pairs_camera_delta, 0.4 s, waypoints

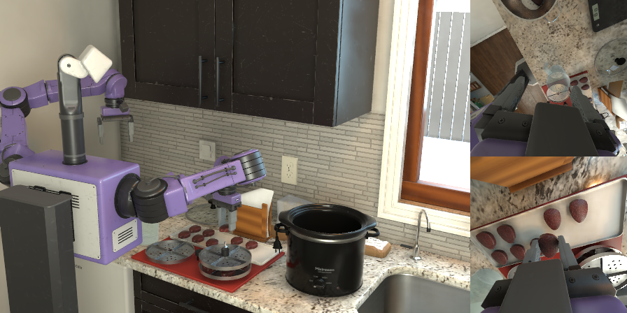R -28 242 2011, 0 96 28, 75 18 -64, 38. L -431 -62 2057, -1 96 27, 92 -10 38, 94. Base. Camera 1780, 1 -96 -27

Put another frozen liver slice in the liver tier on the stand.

R: position x=+38 y=+21 z=-138 rotation rx=-0.7 ry=+26.3 rz=+7.9 grip=-4 | L: position x=+0 y=+0 z=+0 rotation rx=+0.1 ry=+0.0 rz=+0.0
